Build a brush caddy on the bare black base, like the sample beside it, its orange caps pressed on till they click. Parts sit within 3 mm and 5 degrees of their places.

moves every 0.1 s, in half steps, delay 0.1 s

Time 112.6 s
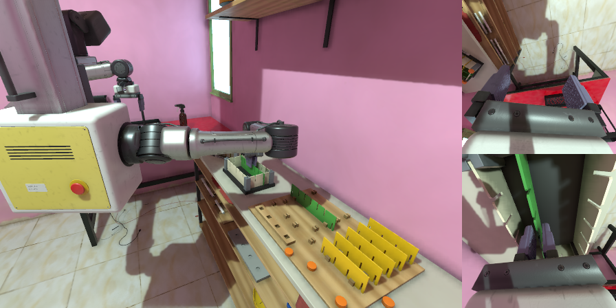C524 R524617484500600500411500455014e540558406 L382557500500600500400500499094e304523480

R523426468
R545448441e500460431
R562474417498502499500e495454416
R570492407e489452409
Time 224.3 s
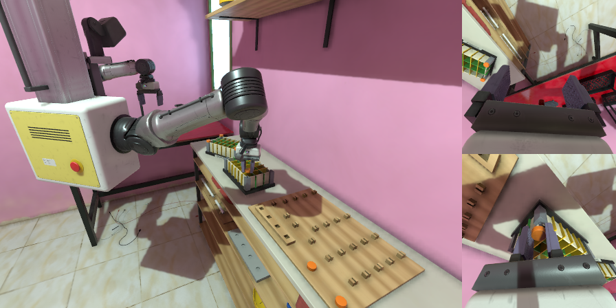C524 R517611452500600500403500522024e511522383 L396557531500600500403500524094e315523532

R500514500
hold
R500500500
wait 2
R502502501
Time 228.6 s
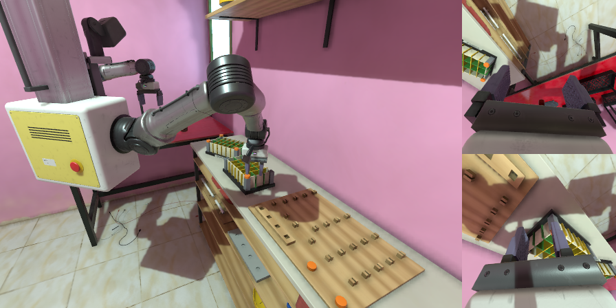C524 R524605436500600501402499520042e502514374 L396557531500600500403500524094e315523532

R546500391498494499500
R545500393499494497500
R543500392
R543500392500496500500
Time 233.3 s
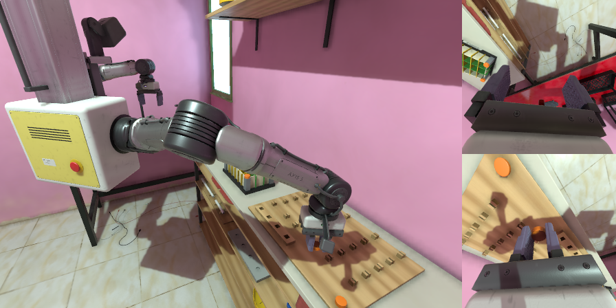C524 R558610357500600500400500507024e485527346 L396557531500600500403500524094e315523532

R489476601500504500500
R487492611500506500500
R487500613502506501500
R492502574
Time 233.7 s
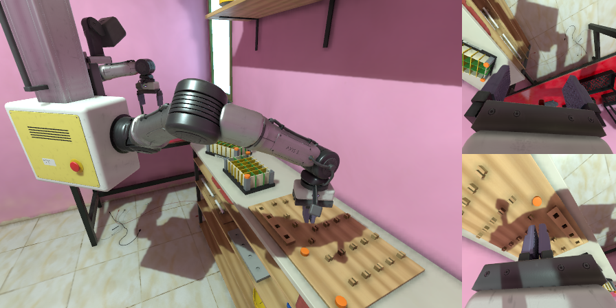C524 R556605375500600499400500510000e487523350 L396557531500600500403500524094e315523532

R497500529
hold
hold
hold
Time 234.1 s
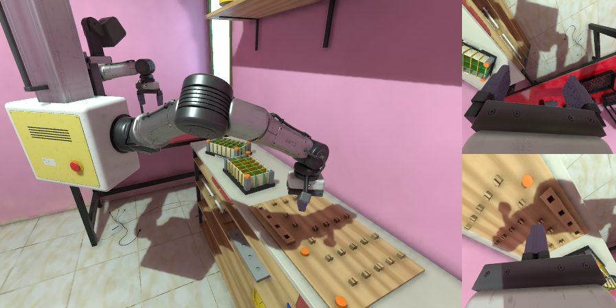C524 R555605384500600500401500511000e489522353 L396557531500600500403500524094e315523532

R502502484500498500540
R504506463500498500540
R507512434500496500540
R508522421500494500540
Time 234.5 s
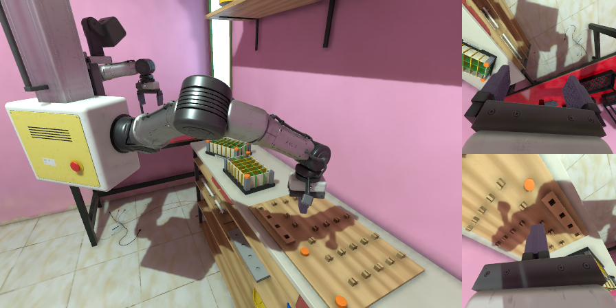C524 R555606380500600500401500510000e488523351 L396556531500600500403500524094e315523532

R506544436500494500540
R503566465500498500535
R502572490
R500562500
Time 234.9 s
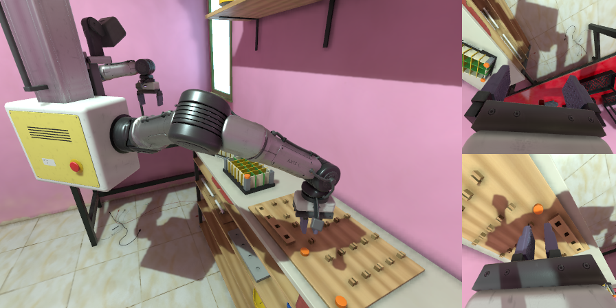C524 R556614369499600500400499507025e488529348 L396557531500600500403500524094e315523532

R500544500
R501528498
hold
R500504500
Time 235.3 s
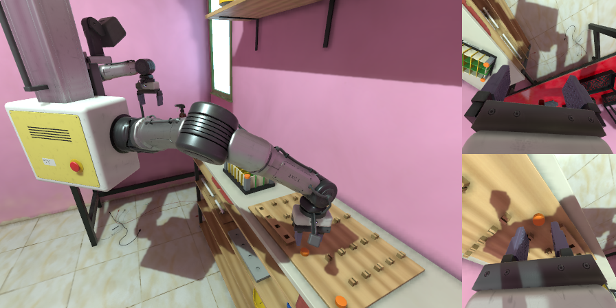C524 R557625369499600500400499507042e491534349 L396557531500600500403500524094e315523532

hold
hold
R500514500498500499500
R500530500
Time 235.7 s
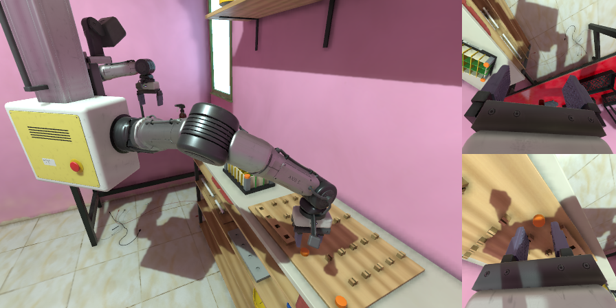C524 R557626368500600500400500507042e491534349 L396557531500600500403500524094e315523532

R499542502
R500542500500498500500
R500534500
R500524500
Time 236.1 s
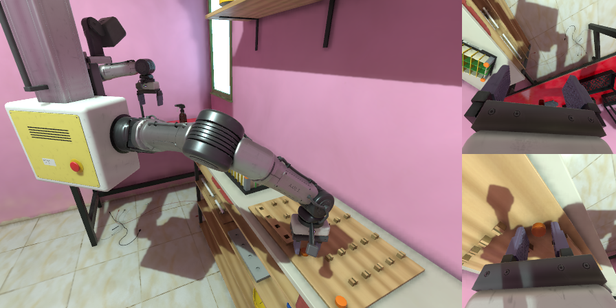C524 R557634369500600500400500507042e494538350 L396557531500600500403500524094e315523532

hold
R500504500
hold
R501500498500500500460
R500500500500500500460
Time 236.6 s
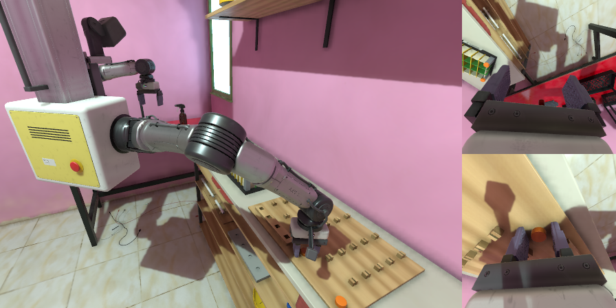C524 R557635369500600500400500506042e494539350 L396557531500600500403500524094e315523532

R500500500500500500460
hold
R500500500500500500464
hold
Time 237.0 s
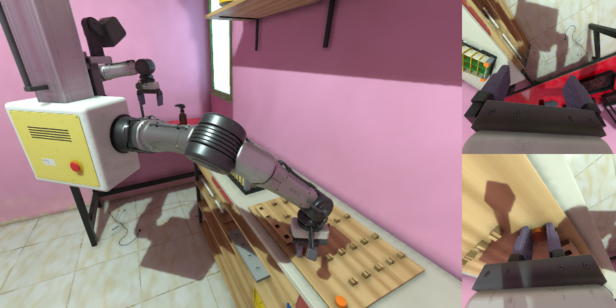C524 R557635368500600500400500506024e494539350 L396557531500600500403500524094e315523532

hold
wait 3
R500482500
R500460500
R500434500
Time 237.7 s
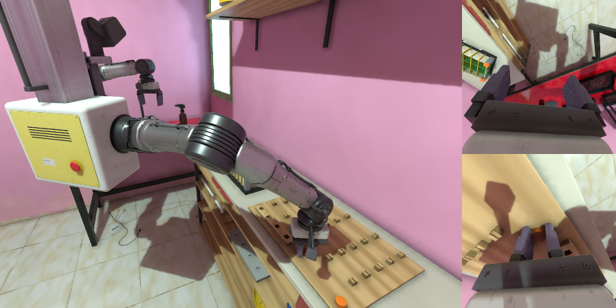C524 R556633369500600500400500507024e493537350 L396557531500600500403500524094e315523532

R500418500
R500404500
R496402505
R483420532500502500500
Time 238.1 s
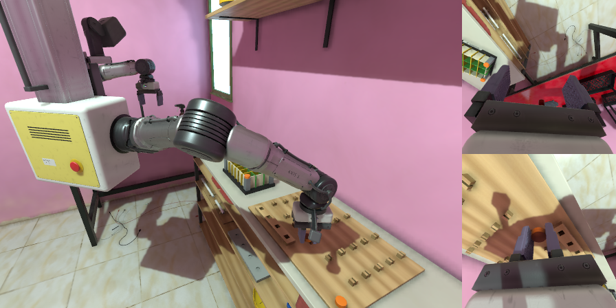C524 R556615369500600499400500506024e487528348 L396557531500600500403500524094e315523532

R468446563e484448513
R457472590500502500500
R453490602502504501500
R449500605502504501500
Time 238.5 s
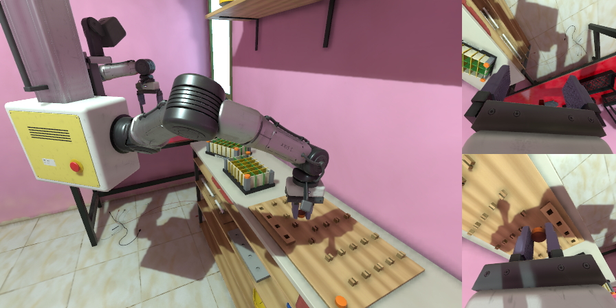C524 R550605382501600499400501508024e486519351 L396557531500600500403500524094e315523532

R449504605502504501500
R449502605500504500500
R449502605
R449502605502504501500
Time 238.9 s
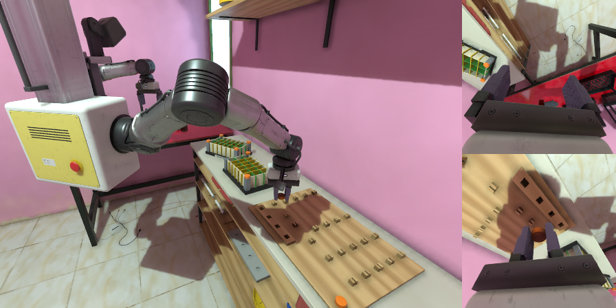C524 R539606403501600499401501511024e490514358 L396557531500600500403500524094e315523532

R448502606502504501500
R449500605
R449500605500504500500
R449500605
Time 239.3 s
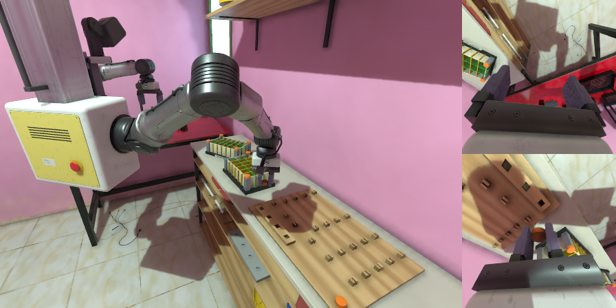C524 R529606425501600499401501513024e497513367 L396557531500600500403500524094e315523532

R449502605502504501500
R449500605502504501500
R449500605
R449500605500504500500
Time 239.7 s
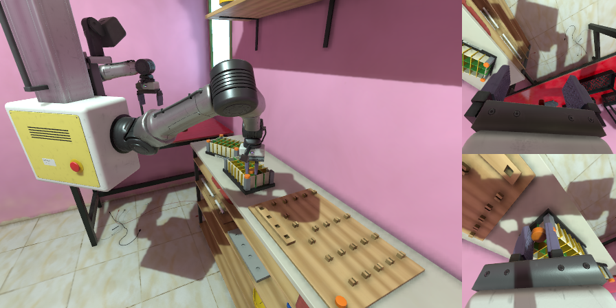C524 R518606446501600500401501516024e508519379 L396557531500600500403500524094e315523532

R449502605
R449502605502504501500
R450502603502504501500
R454502593
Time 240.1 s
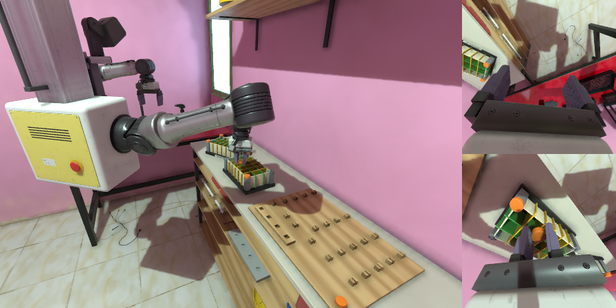C524 R508606468501600500402501519024e520537393 L396557531500600500403500524094e315523532

R460502583500502500500
R464502578500504500500e518684583
R459502585500506500500e500672608
R455508590e490622617
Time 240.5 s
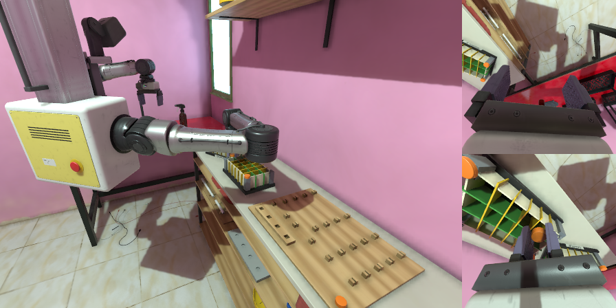C524 R500606485500600500402500521024e524572411 L396557531500600500403500524094e315523532

R464526574e487570590
R477540547
R491538518
R499526504
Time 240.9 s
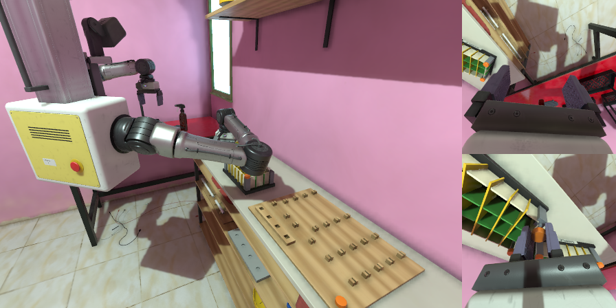C524 R493611498500600499402501522024e522582423 L396556531500600500403500524094e315523532

R500514500
R500504500
hold
hold
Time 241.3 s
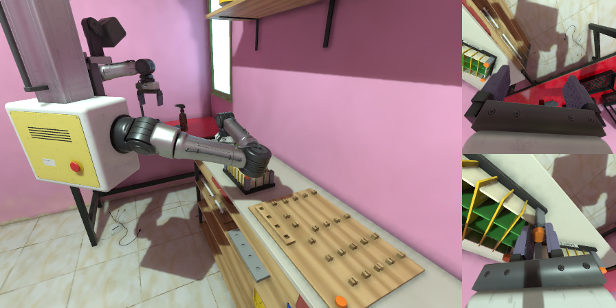C524 R493614498500600500402500522024e521584424 L396556531500600500403500524094e315523532

R504502501
R506504502501500498500
R506506502
R502510501
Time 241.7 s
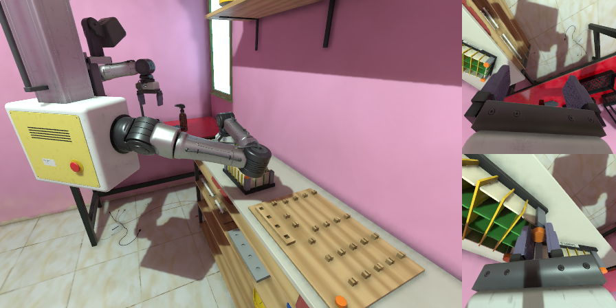C524 R493614499501600500402501522024e521584424 L396557531500600500403500524094e315523532

R500512500
R498512499
R500510500
R500510500
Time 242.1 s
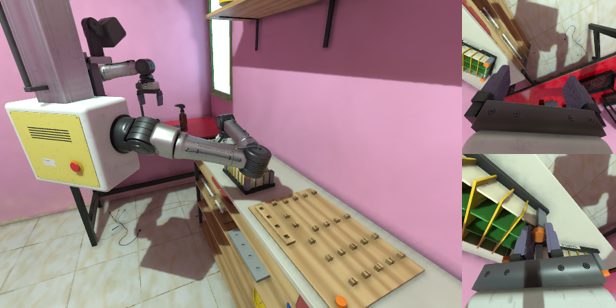C524 R493617498501600500402501522024e521584423 L396557531500600500403500524094e315523532

R500510500
R497510497499500502500
R496512494
R496516494497500501500
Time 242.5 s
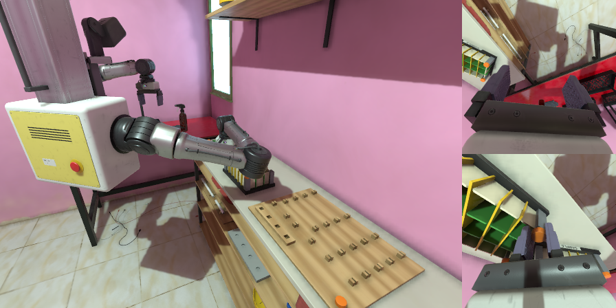C524 R494618498501600500402501522024e521584422 L396556531500600500403500524094e315523532

R494520493495500502500
R493524491
R492526488
R490528487495500502500
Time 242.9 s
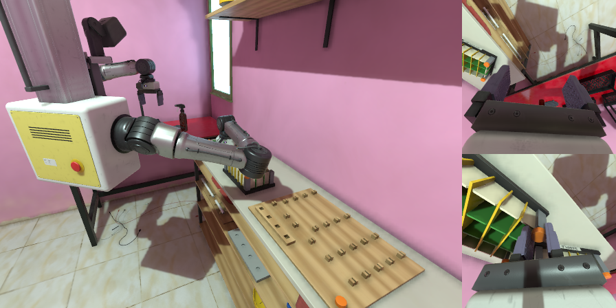C524 R493618498500600499403500522024e521584423 L396556531500600500403500524094e315523532

hold
hold
hold
R493522491497500501500
R495514496500500500500
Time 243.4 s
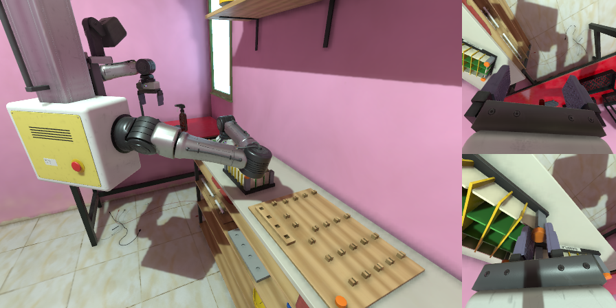C524 R493618498500600499403500522024e521585423 L396556531500600500403500524094e315523532

R498506499501500498500
R501500503501500496513
hold
hold
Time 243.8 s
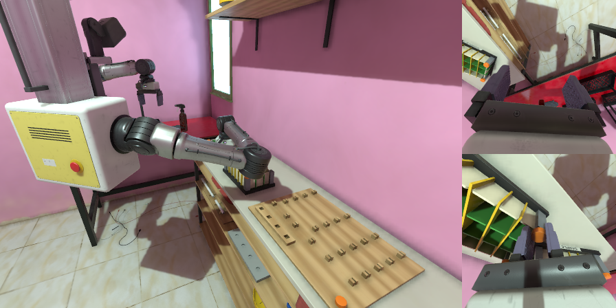C524 R493618498501600500403501522024e521585423 L396557531500600500403500524094e315523532

hold
hold
hold
hold
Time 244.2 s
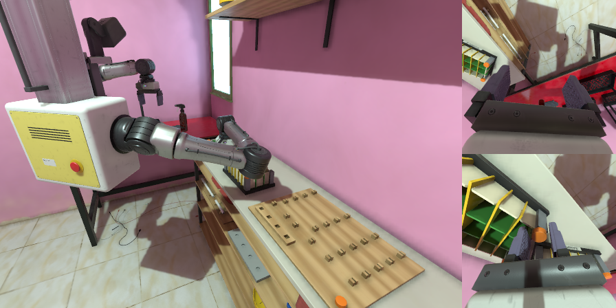C524 R494618499501600500403501522037e521585423 L396556531500600500403500524094e315523532

hold
hold
R500480500
R501460496500500500505
R509440484
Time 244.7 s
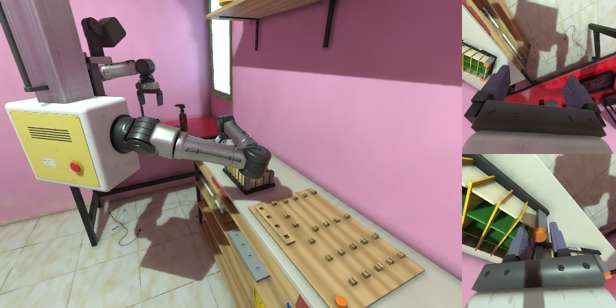C524 R493616498501600500403501522037e522583423 L396556531500600500403500524094e315523532

R518438462
R531458433500498500500
R542484407499496502500
R544498395
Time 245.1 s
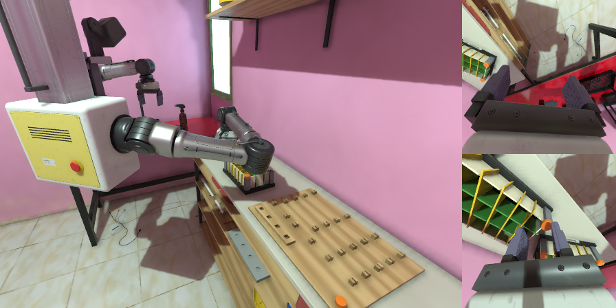C524 R497606492502600500402501522042e524575416 L396556531500600500403500524094e315523532

R544498395500498500500
R546498398500496500500
R546498396e444354415
R546500396
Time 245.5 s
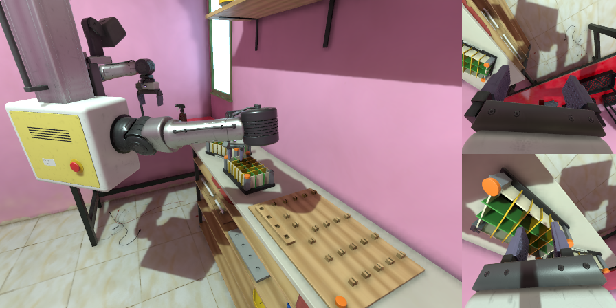C524 R507606468501600500402501519042e517532388 L396556531500600500403500524094e315523532

R545500393500498500500
R547500394500496500500
R546498396
R546500396500498500500
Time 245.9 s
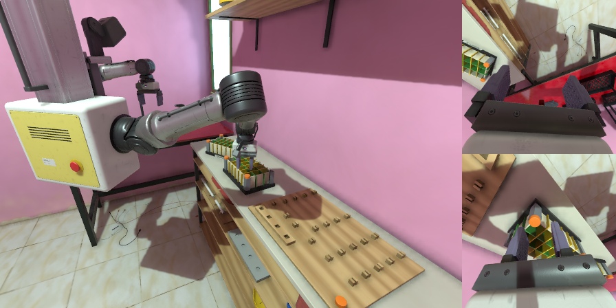C524 R517606446501600500401501517042e504518374 L396557531500600500403500524094e315523532

R546500396500498500500
R546500396
R546500396498496499500
R546500396
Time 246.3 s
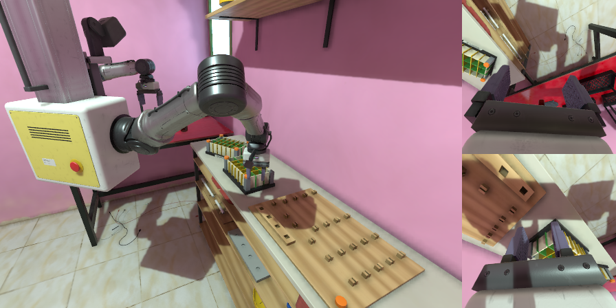C524 R525606427501600501401501516042e496513366 L396557531500600500403500524094e315523532

R544500397
R544498395499498502500
R546500396499496502500
R546500396
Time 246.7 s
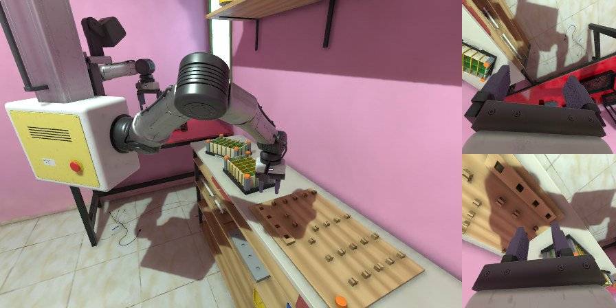C524 R536606403500600500401500514042e486514355 L396557531500600500403500524094e315523532

R546500398
R546500396498498499500
R546500396498496499500
R546500396500496500500
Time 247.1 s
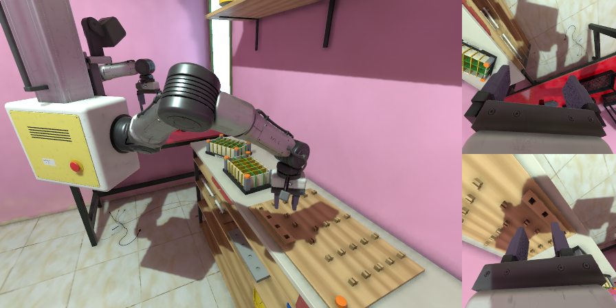C524 R545606382500600500401500512042e482519348 L396557531500600500403500524094e315523532

R546500396
R546500396498498499500
R546500396498496499500
R546500398
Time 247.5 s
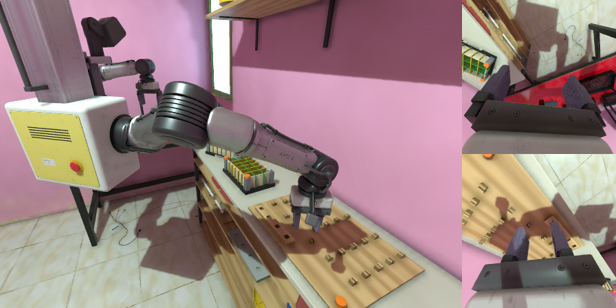C524 R555606360500600500401500510042e482527345 L396557531500600500403500524094e315523532

R546500398
R545504399498498499500
R541512409498496499500
R531538433
